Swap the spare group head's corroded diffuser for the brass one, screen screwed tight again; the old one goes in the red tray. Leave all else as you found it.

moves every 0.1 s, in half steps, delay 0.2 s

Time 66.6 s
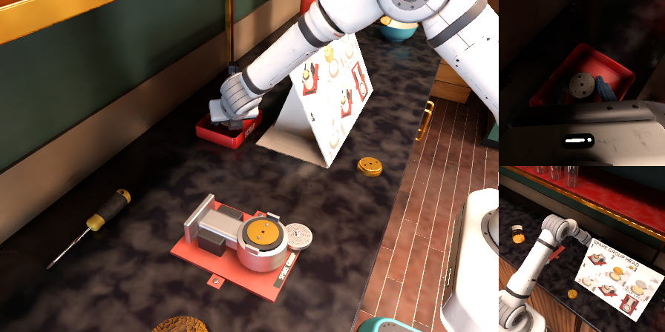C540 R490644465485574566597500522055e560536397

hold
hold
hold
hold
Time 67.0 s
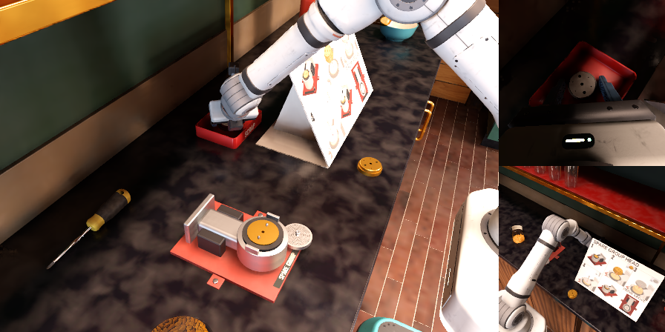C540 R490645465485574565597500522063e560537397

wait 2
R502470498
R503442490500502500500
R509430465498506500500
R518442435496508500500
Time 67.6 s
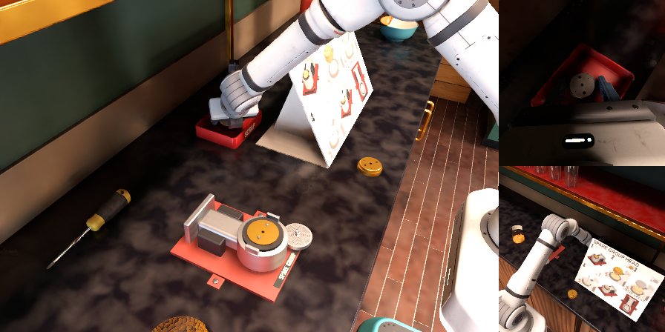C540 R490639464485574565598500522063e562533396

R525458404494512499500
R531470382494516497500
R534476373492518495500
R537478371492520495500
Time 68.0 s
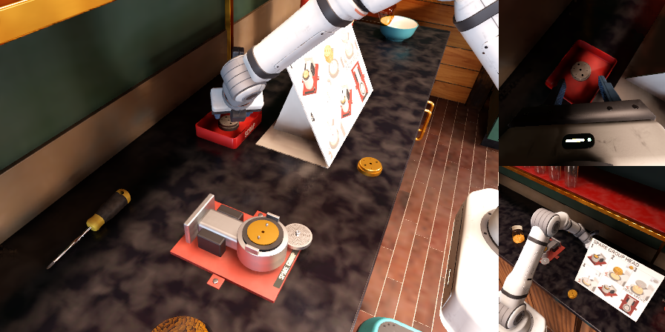C540 R495629446491577564599500514063e567524385

R544480374493520493500
R554480379491522493500
R571486394486538501500
R587490414481558510500
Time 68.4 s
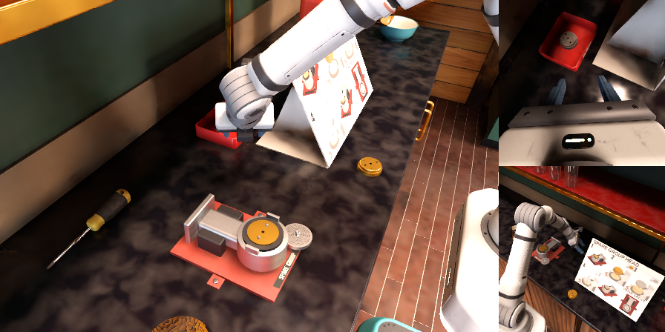C540 R502625423501579561600498502063e570519376

R600498437478576516500
R609502454480590520500
R617504473482598520500
R618504485482600518503
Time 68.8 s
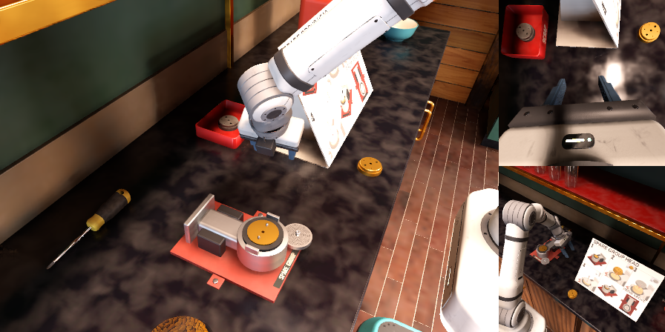C540 R520624406517587546591503459063e579512370

R607506496483600512500
R592506503483600506500
R573506509482598502500
R561504510482596500500
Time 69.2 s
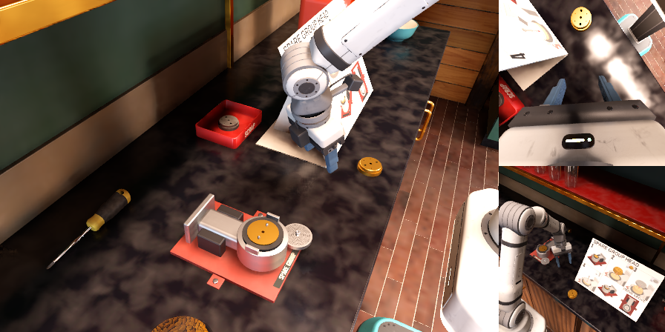C540 R543624403530594518542504409066e590506373

R553504513482596500500
R549504517482596498500
R546504523482596496500
R544504524482594496500
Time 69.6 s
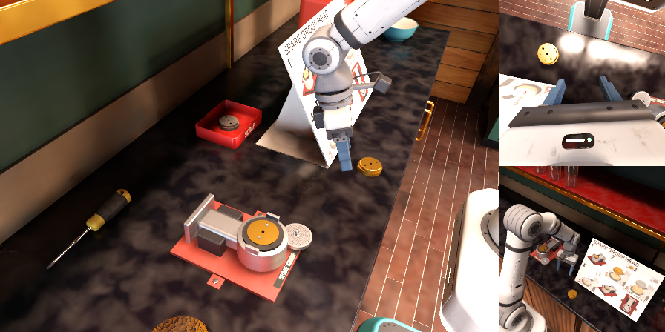C540 R555625405529594484473492404066e596505381

R542502526482594496500
R541502528482596494500
R539502532480596494500
R539502534480594494500
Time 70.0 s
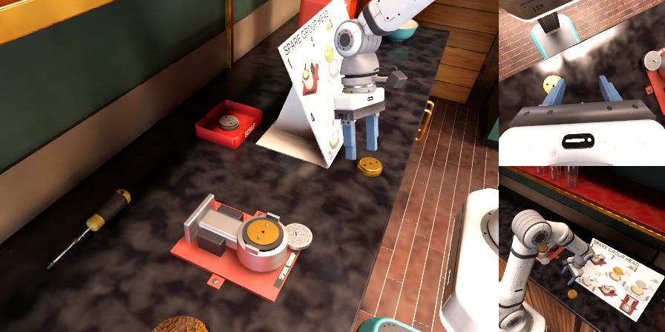C540 R564626410511590457418483445066e602505390

R537502536478594494500
R537504534478594494500
R531510533476592494500
R525514531476590494500
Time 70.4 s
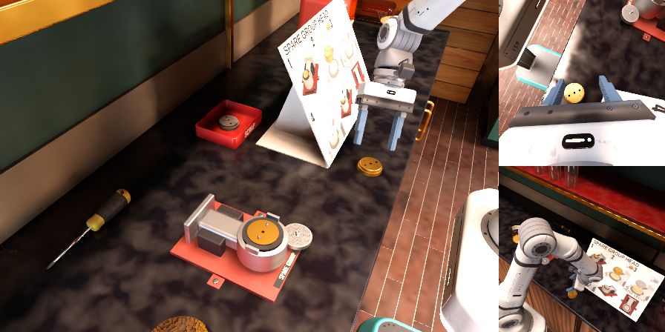C540 R573627418475581447404485522066e614505399

R512524521478582494500
R501532510480568496500
R496528504486548499500
R498518504492530499500
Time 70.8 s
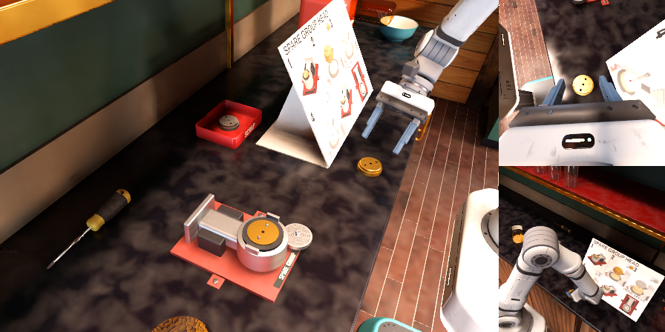C540 R576631422449575457432496574066e619506404

R500508502496516500500
R500504502498508500500
hold
hold
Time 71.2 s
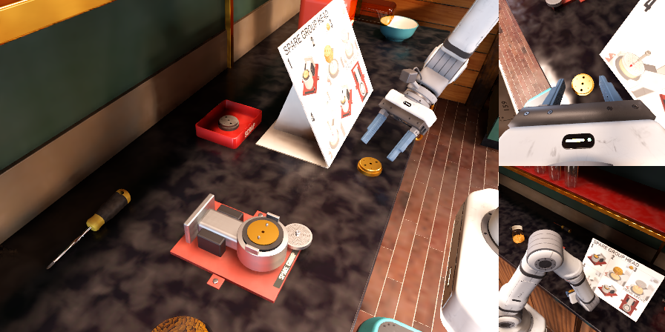C540 R576634423443573462444500583066e620507406

hold
R494520495500502500500
R489538491500504500500
R487544491500504500500
R490536495500504500500
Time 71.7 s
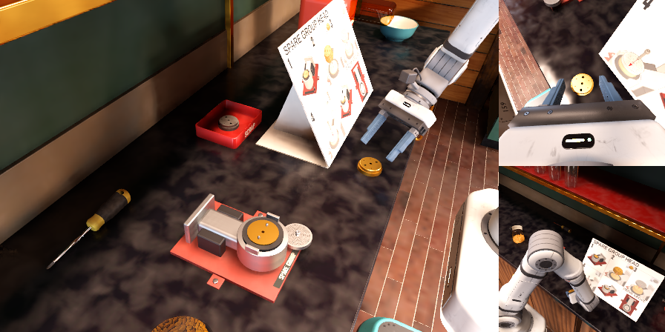C540 R576635423443573463445500584066e620508407

R494528497
R498518500
R500510500
R500506500
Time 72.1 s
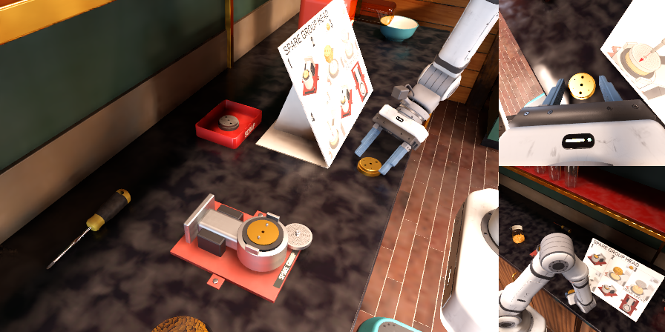C540 R574643421442573464447500585066e616512414

hold
hold
R500500500500500500460
R502498498500500500460
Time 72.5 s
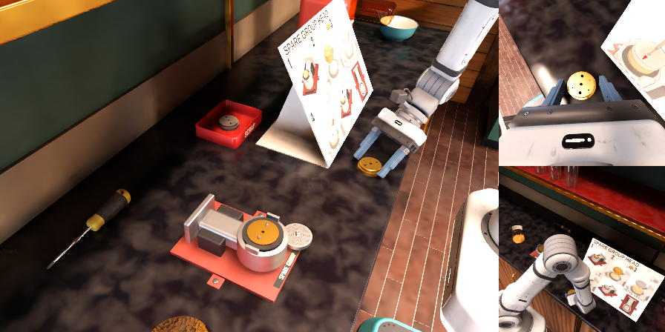C540 R573645421442573464448500585066e616513416

R500500500500500500460
R500500500500500500460
R500500500500500500460
R500500500500500500490
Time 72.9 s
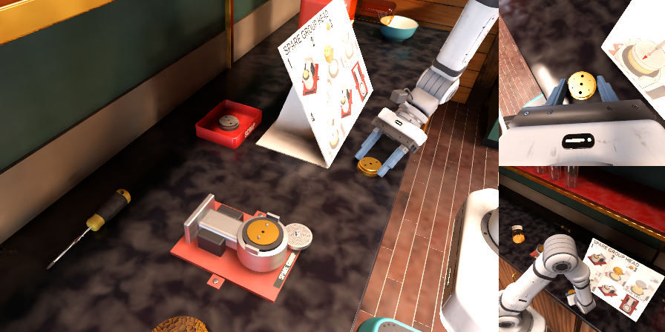C540 R574645421442573464447500585055e616513416

R500500500500500500490
R500500500500500500490
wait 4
R498462498500492500500
R493428491500486500500
R467422463502480500500
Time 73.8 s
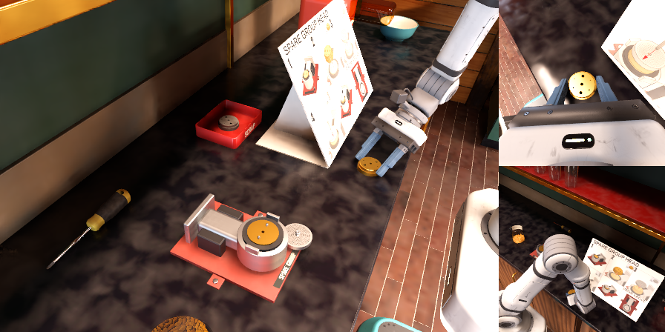C540 R574645421442573464447501585055e616512413

R440440434500476500500
R418458416500474500500
R409466407500474502500
R409472403498474502500
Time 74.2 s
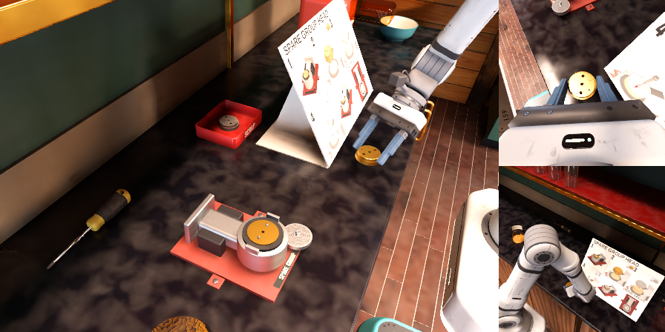C540 R565631412449574456435500576055e613505397

R409474403498474502500
R407474405498476502500
R407472405500476502500
R409472405500476502500
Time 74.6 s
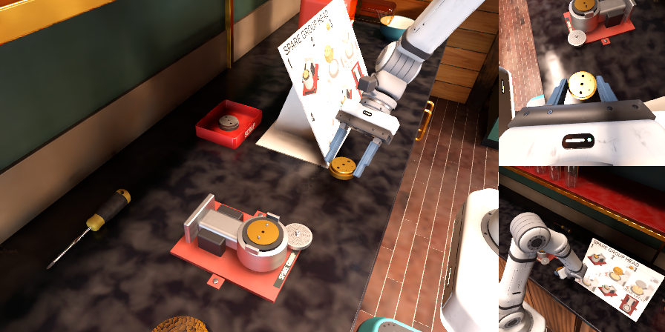C540 R548626395457574448423500564055e607504390

R409472405498476502500
R409472405498476502500
R411476407498474500500
R420488418498476500500
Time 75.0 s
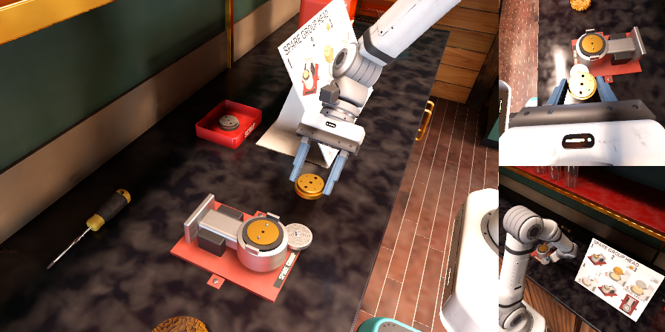C540 R529621376466574442413500550055e598504382

R432504433498478502500
R460518460498484502500
R485528485498490502500
R500524500
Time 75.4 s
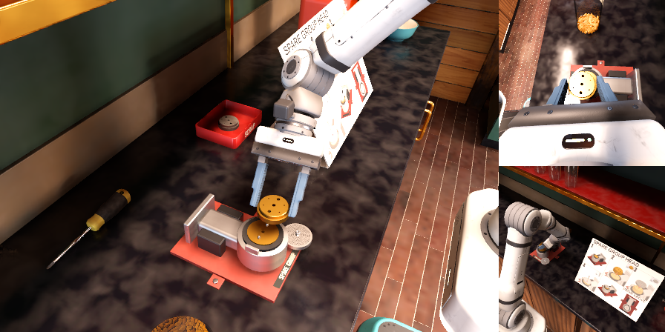C540 R510619358478573436405500532055e584510377

R500516502500498500500
R500508502
hold
hold
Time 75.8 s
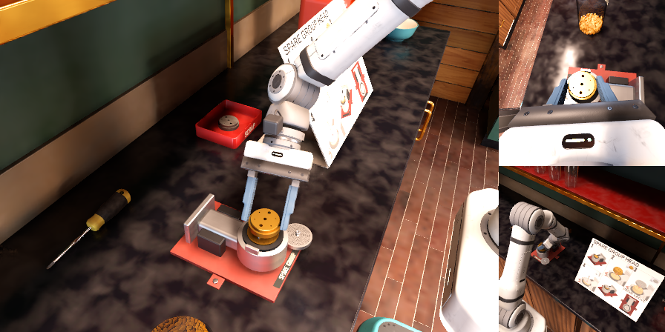C540 R510624357481573435404500529055e581512378

R500498500
hold
hold
hold
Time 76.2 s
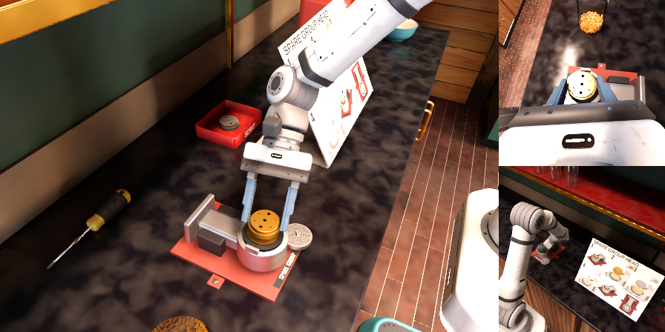C540 R510624357481573435404500529055e581512378

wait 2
R500504500
R500510500500502500500
R500510500
R500506500500502500500
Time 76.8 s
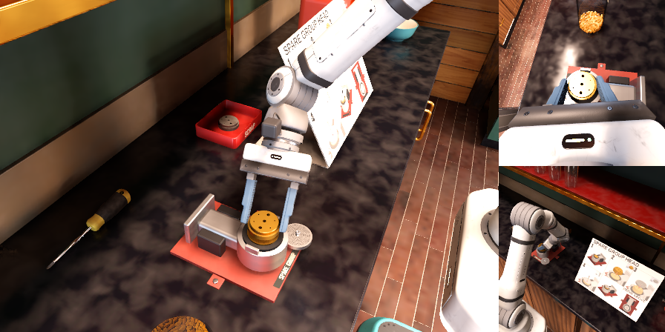C540 R509625357480573435404500529055e581512378

R500504500
R500506500
R500506500
R502506500
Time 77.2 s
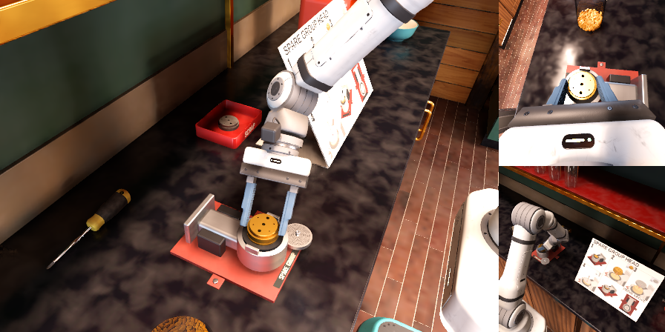C540 R509627357480573435405500530055e580513378

hold
R502502500
hold
hold
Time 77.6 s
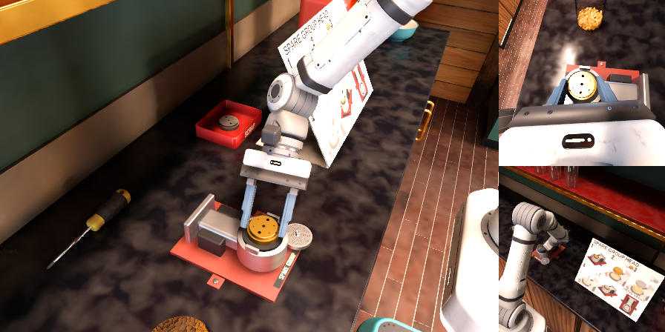C540 R509627357479573435405500530055e579513378

R500504500500500500511
hold
hold
hold
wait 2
